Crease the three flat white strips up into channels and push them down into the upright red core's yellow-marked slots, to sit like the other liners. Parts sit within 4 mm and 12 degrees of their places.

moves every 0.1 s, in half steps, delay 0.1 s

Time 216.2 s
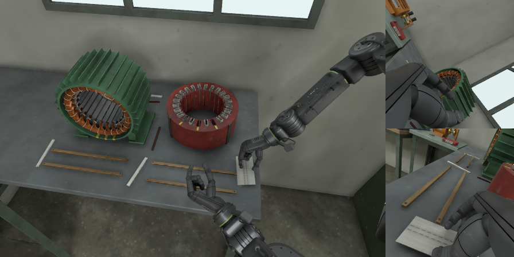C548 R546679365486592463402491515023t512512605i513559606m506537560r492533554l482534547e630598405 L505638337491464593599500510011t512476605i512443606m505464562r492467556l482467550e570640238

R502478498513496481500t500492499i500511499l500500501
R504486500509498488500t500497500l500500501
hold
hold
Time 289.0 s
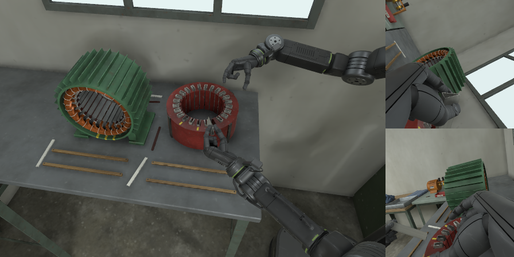C548 R536630416471548417405478521040t513503605i512574605m505537563r492534556l482533550e641621422 L516636370491465593600500510000t513466603i514453604m506463554r492464548l482465544e585632275

hold
hold
R500498496 L500498496
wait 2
L504488504498506498500t501498500i500502499
L507476514494512496500t501499500i500501499m500500501r500500501l500500501
L512468529488522493500t501500501i499500500m500500502
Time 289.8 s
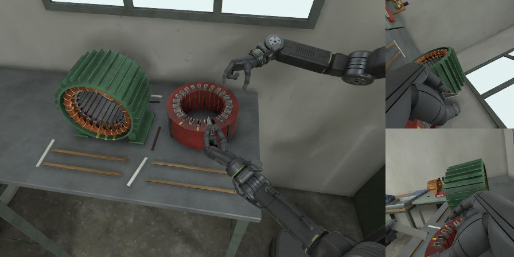C548 R536630415471548417405479521040t513503605i512574605m505537563r492534556l482533550e640621422 L516635370492465593600499508000t513466603i514453604m506463554r492464548l482465544e585632275

L516466537482528491500r500501502l500501502
L522470541477532489500m500500502
L524474541471534488500i500502500r500501502
L526480542467532488500t500498499
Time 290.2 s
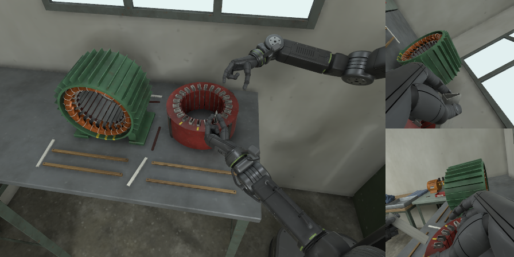C548 R536630415471548417405479521040t513503605i512574605m505537563r492534556l482533550e640621422 L519630378507477597599493491000t514467604i513452605m506463556r492465550l482466545e579629272

L528484540465530488500i500503499
L530488538463528490500t500497499i500503499
L530490536460526492500t500497499i500504499
L528494532458522494500r500500499
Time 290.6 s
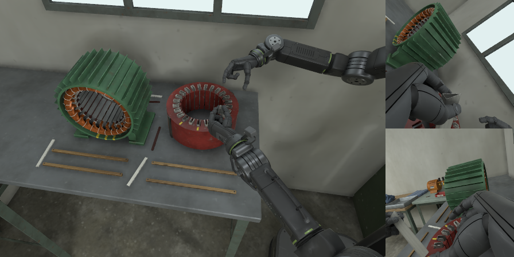C548 R536630415471548417405479521040t513503605i512574605m505537563r492534556l482533550e640621422 L524629384520493598597484479000t514467604i514453604m506463556r492466551l482466546e575626271

L526496530456516493500
L522498527454512495500i500503499
R500498496500500502500 L519502525452508497500i500502499
L515502523452504501500
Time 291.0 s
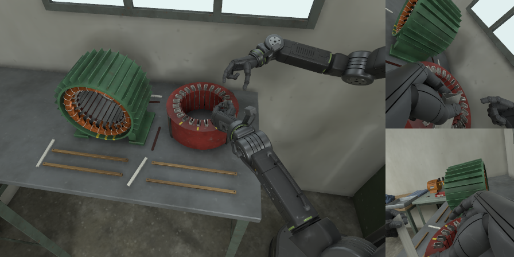C548 R536630415471548417405479521040t513503605i512574605m505537563r492534556l482533550e640621422 L528630389529516594594475475000t514467604i514453605m506463556r492466550l482466546e573624275

L509502521452500503500r500500501
R502498498 L505500520454494507500
L499498520453490509500i500503499
L495496520455486511500r500499500
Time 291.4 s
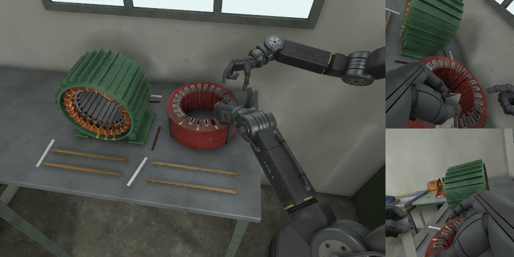C548 R536630415471547417405478521040t513503605i512574605m505537563r492534556l482533550e640621421 L529631393528541587594471483000t514466604i514453605m506463556r492466551l482466546e570621282

L489492519457482514500
L485488519461478516500e485460559
L483486519463476520500e481450559
L481482519467474522500t500498500e479442557
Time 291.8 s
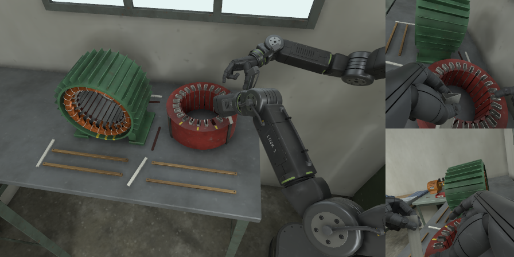C548 R536631415471547417405478521040t513503605i512574605m505537563r492534556l482533550e640621421 L526631397514565575597477501000t514466604i514453604m506463556r492465551l482466546e567613293

L481478519469472524500e479436559
L481476519473470524500i500502500e484434561
L479476519474470527500e490434564
L481482519478472527500t500497499e498438562
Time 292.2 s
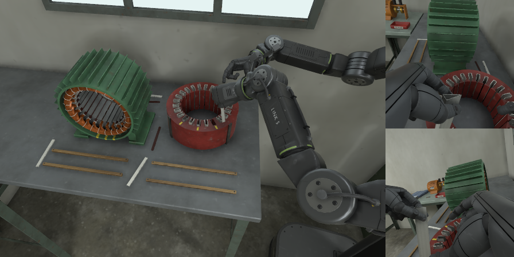C548 R536631415471547417405478521040t513503605i512574605m505537563r492534556l482533550e640621421 L522629399496576565598490517000t514467604i514453605m506463556r492465551l482466546e564606300

L483490515483474525500i500504499e505446558
L487504511489478519500t500497499m500501501e509460549
L492516506493484514500e512476537
L496516502t500496499e511488523
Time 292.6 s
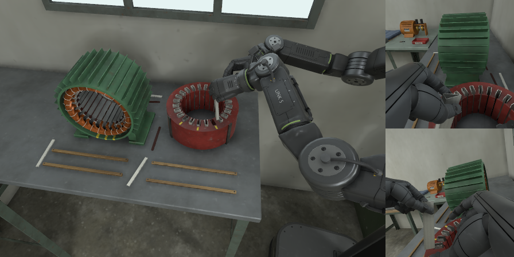C548 R536631416471547417405478521040t513503605i512574605m505537563r492534556l482533550e640621421 L519628402478580556595505531000t513467604i514453605m506463557r492465551l482466546e564597309

hold
L502502498500500502500
L502500496500500502500
hold
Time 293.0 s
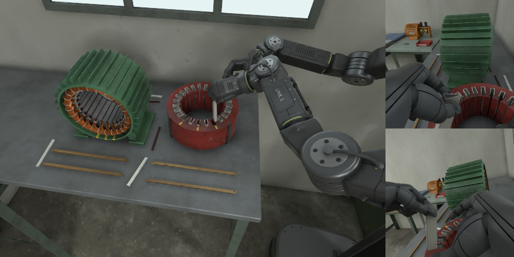C548 R536630415471547417405478521040t513503605i512574605m505537563r492534556l482533550e640621421 L518630402474580554594508533000t513466604i514453605m506464557r492465551l482466546e565596311

hold
hold
L498506500502508498500e494494498
L496514504502514496500e488488493
L496518502502514496500e488488493
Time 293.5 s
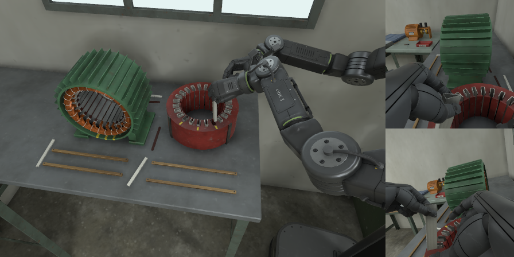C548 R536630416471547417405478521040t513503605i512574605m505537563r492534556l482533550e640621421 L518631403475580555595507532000t513466604i514453605m506464557r492465551l482466546e565595311

L500520500e492488498
L502518498e498492502
L504516500e502492506
L504510502
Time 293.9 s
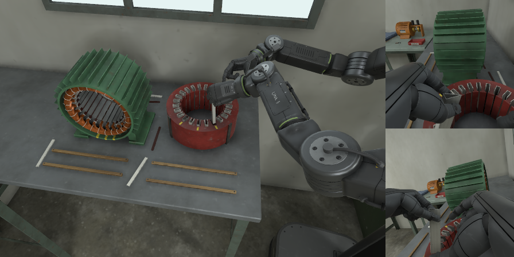C548 R536630415471547417405478521040t513503605i512574605m505537563r492534556l482533550e640621421 L518634403479580557596506527000t513466604i514453605m506464557r492465551l482466546e564594310

L506508504
L506504506502500500500
L508504504504500500500
L506502496510500503500
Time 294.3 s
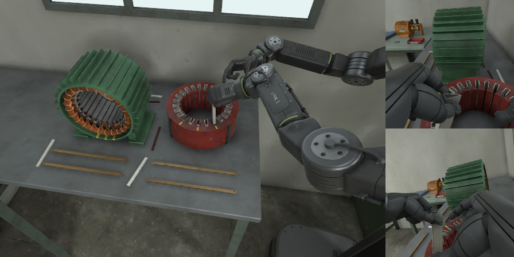C548 R536630416471547417405478521040t513503605i512574605m505537563r492534556l482533550e640621421 L518635405479580557596506527000t513466604i514453605m506464557r492465551l482466546e564593311

L505502488514500503500
L503502480518500505500
L505504478522500505500
L505508474524500505500
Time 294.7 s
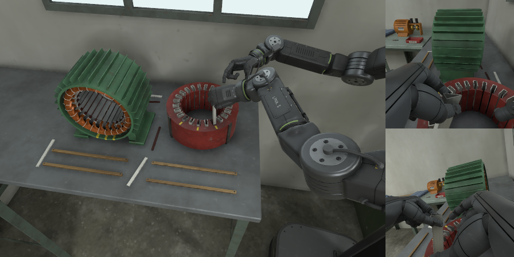C548 R536630416471547417405478521040t513503605i512574605m505537563r492534556l482533550e640621421 L519636404478575562596506527000t513466604i514453605m506464557r492465551l482466546e563596309

L507510474524500505500
L505508480
hold
L502500494504500500500
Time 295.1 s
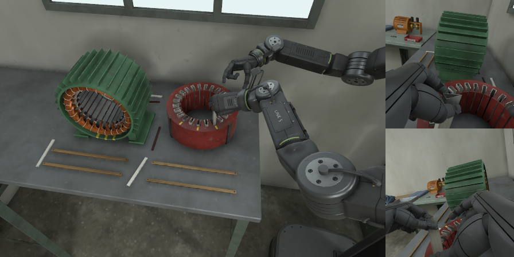C548 R536630415471547417405478521040t513503605i512574605m505537563r492534556l482533550e640621421 L520637401476567570596505528000t513466604i514453605m506464557r492465551l482466546e562600302

hold
hold
hold
L503510488506500500500
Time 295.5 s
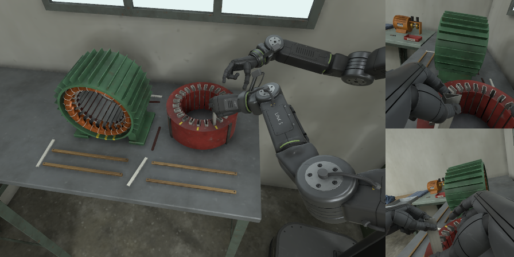C548 R536631416471547417405478521040t513503605i512574605m505537563r492534556l482533550e640621421 L520638401476566571596505528000t513466604i514453605m506464557r492465551l482466546e562601301

L505522480512500503500
L505540480508500502500
L503548486502500500500e510516499
L502556492496500498500
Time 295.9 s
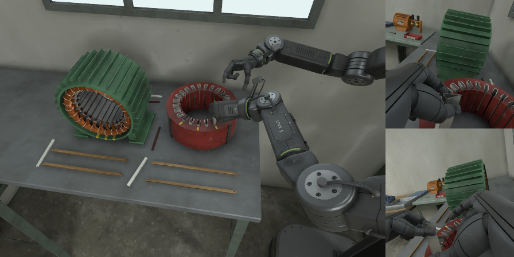C548 R536630415471547417405478521040t513503605i512574605m505537563r492534556l482533550e640621421 L520643398475563574596504528000t513466604i514453605m506464557r492465551l482466546e563604299

L500558496494500498500
L500554498494500498500
L500546496494500500500t500498499i500503499
L502528496t500499500i500501500
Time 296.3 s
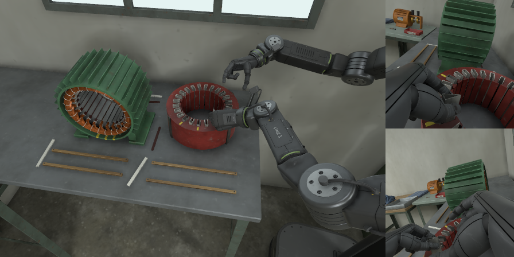C548 R536631416471547417405478521040t513503605i512574605m505537563r492534556l482533550e640621421 L520651398476565572596504528000t513466604i514453605m506464557r492465551l482466546e565606301

L502514496498500500500t500501500i500499500
Lt500501500i500499500
Lt500502500i500498500
Lt500503500i499497500
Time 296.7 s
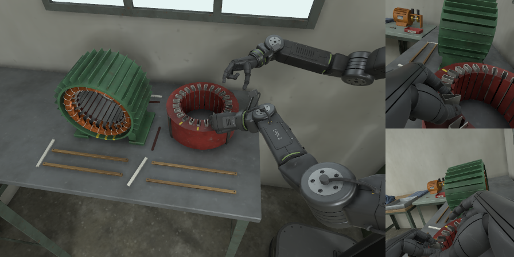C548 R536630415471547417405478521040t513503605i512574605m505537563r492534556l482533550e640621421 L520654398476566571596504528000t513468605i513452605m506464557r492465551l482466546e566607302

Lt500507500i499494500m500500501r500500501l500500501
Lt500512499i499489499m500500502r500500502l500501502
Lt500509500i500489499
Lt500505500i500494500m500500502l501501502
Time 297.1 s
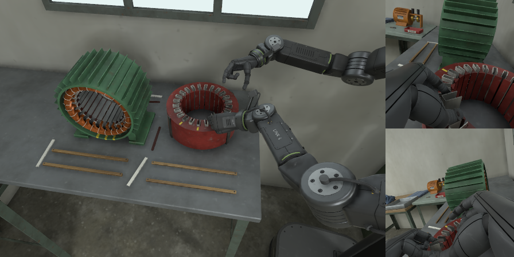C548 R536630415471547417405478521040t513503605i512574605m505537563r492534556l482533550e640621421 L520654398476566571596504528010t513476604i513444605m506464559r492465552l482467547e566607302

Li500500501m500500502r499500502l500500501
Lm500500503l500500501
Li500503500l500500501
Ll500500502
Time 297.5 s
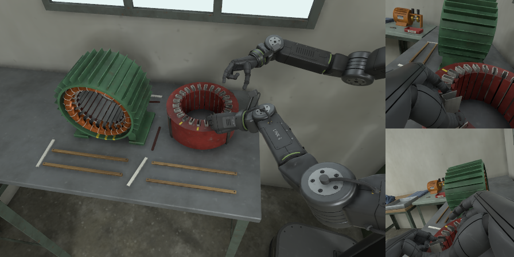C548 R536630415471547417405478521040t513503605i512574605m505537563r492534556l482533550e640621421 L520654398476566571596504528014t513479604i513441606m506464562r491465554l482467549e566607302

Lr500501501
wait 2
L495498490r500501501
L487500483
L483500479
L485498479
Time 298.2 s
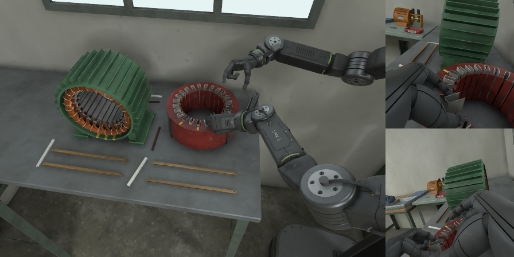C548 R536630416471547417405478521040t513503605i512574605m505537563r492534556l482533550e640621421 L519654397476566571596504528013t513479604i513442605m506464562r491466556l482467550e566607301

L489498481
L491498483
Lt499499500
Lt499498500
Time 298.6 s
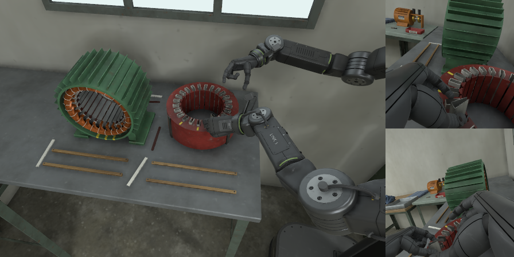C548 R536630416471547417405478521040t513503605i512574605m505537563r492534556l482533550e640621421 L517654394476566571596504528016t514481605i513442605m506464562r491466556l482467550e565607298

L508496498t498497499
L516494505t498496499e501494510
L518484507t498495499
L514472507
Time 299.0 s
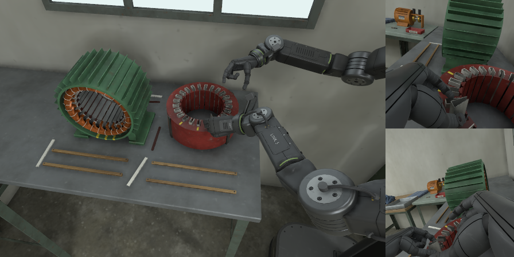C548 R536630415471547417405478521040t513503605i512574605m505537563r492534556l482533550e640621421 L518654395476566571596504528014t513480604i513442605m506464562r491466556l482467550e565607298

L512462505
L510456501t500499500
L510462499t501501500
L506472498t501502500
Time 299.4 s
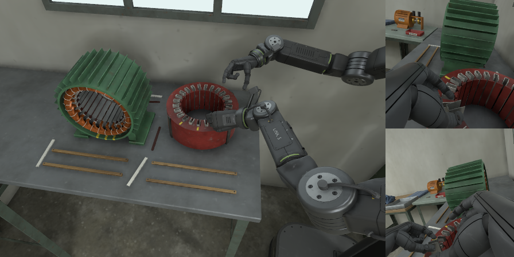C548 R536630415471547417405478521040t513503605i512574605m505537563r492534556l482533550e640621421 L519648396476566571596504528012t512477604i513442605m506464562r491466556l482467550e563605298

L504484498
hold
hold
hold
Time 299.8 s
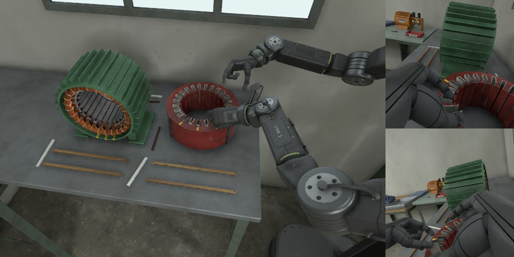C548 R536630415471547417405478521040t513503605i512574605m505537563r492534556l482533550e640621421 L520646396476566571596504528013t513479604i513442605m506464562r491466556l482467550e563605298

Lt500498500i500503500
Lt500496500i500505500
hold
Lt500496500i500505500
Lt500497500i501505500
Lt500497500i501505500
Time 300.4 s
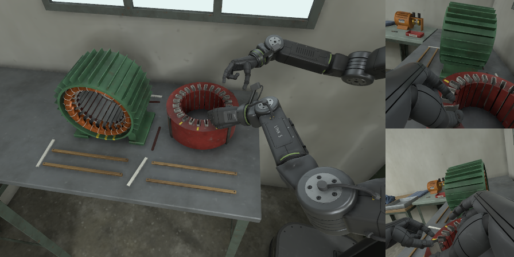C548 R536630415471547417405478521040t513503605i512574605m505537563r492534556l482533550e640621421 L520646396476566571596504528007t513475604i513447605m506464562r491466556l482467550e563605298

Lt500497500i501505500
Lt500497500i500505500
Lt500497500i500505500
Lt500496500i501505499
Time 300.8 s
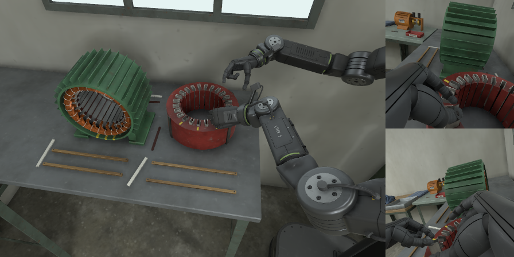C548 R536630415471547417405478521040t513503605i512574605m505537563r492534556l482533550e640621421 L520646396476566571596504528001t513472604i514453606m506464562r491466556l482467550e563605298

Li501504499
Lt499496500
L502500496t500496500
L502508496t500496500
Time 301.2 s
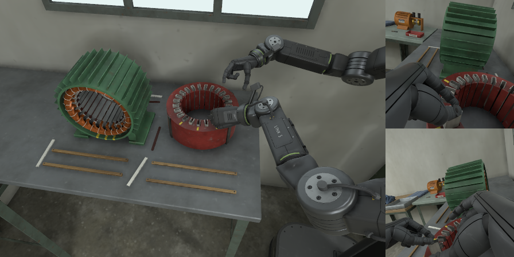C548 R536630415471547417405478521040t513503605i512574605m505537563r492534556l482533550e640621421 L520646396476566571596504528000t513468604i514457605m506464562r491466556l482467550e563605298

L502518496i499500500
L502526498t500495498i500505498m500500499r500500499l501500499
L502530498m500500498r500500498l501500498e509506511
L502530498t501493497i502509497m500500497r500500497
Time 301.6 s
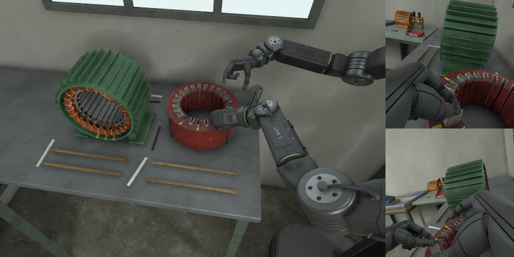C548 R536630415471547417405478521040t513503605i512574605m505537563r492534556l482533550e640621421 L520648396476566571596504528000t513466605i514456605m506464562r491466556l482467550e563606298

L502528496t501487495i502514495l500500498
L502526496t502481492i504519491m500500497r500500498l500500498
L502520496t503480491i503521489m500500497r500500498l501500498
L502514494t503479491i501520489r500500498l501499498
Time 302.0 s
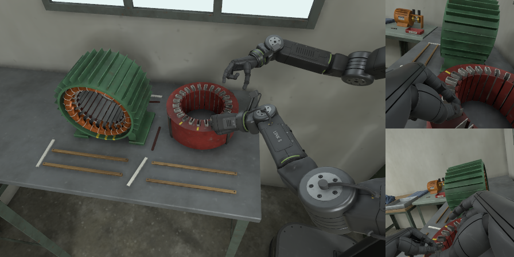C548 R536630415471547417405478521040t513503605i512574605m505537563r492534556l482533550e640621421 L520654396476566571596504528000t511465604i516460605m506464558r491467552l482467547e565607299

L502510494m500500497r500500498l501499498
L502508492t505480491r500500498l500500498
L503508490t503488495i502512494m500500497r500500498l500500498
Lt502498499i501504499r500499498
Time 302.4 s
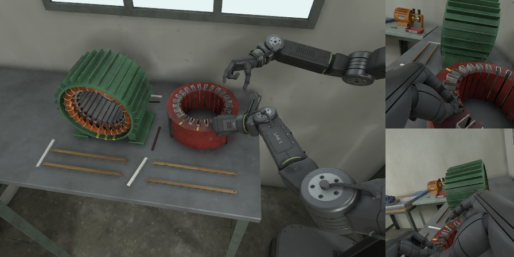C548 R536630415471547417405478521040t513503605i512574605m505537563r492534556l482533550e640621421 L520655396476566572596504528000t511464604i515459605m506463555r492467550l482467545e565608299

Lt501499499i501503499m500499498l500499499
Lt500495497i502507497m500499501l500499500
Lt500486494i502515493r500499500
Lt501478490i503521488m500500501r500499500
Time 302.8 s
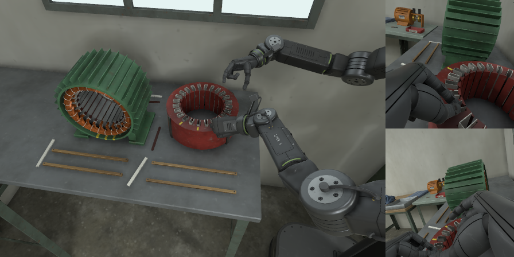C548 R536630415471547417405478521040t513503605i512574605m505537563r492534556l482533550e640621421 L520655395476566571596504528000t514466604i516459605m506463554r492466549l482466544e565608299

Lm500500499r500499499l500499499
L502496496t502479491
L500486496t502479491i504522489r500499499
L500472496m500500499r500499499
